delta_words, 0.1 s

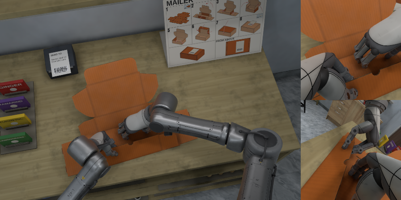R -59 1280 425, -1 100 2, -98 -1 -19, 66, tips 12 10 134, 24 92 135, 6 92 135, -11 94 131. L -141 1263 350, 47 85 -23, 28 -39 -88, 0, tips 17 -38 132, 22 -53 134, 6 -51 134, -11 -50 131. Base. Camera 1298, 0 91 41, 100 0 0

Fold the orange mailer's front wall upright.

R right 2 down 10 tipaway 0 open 2t500500500i500500500m500501501r500500500 L right 4 up 2 near 10 tipaway 8 tipleft 3t503474490i498515492m499506497r500503499 B500500500
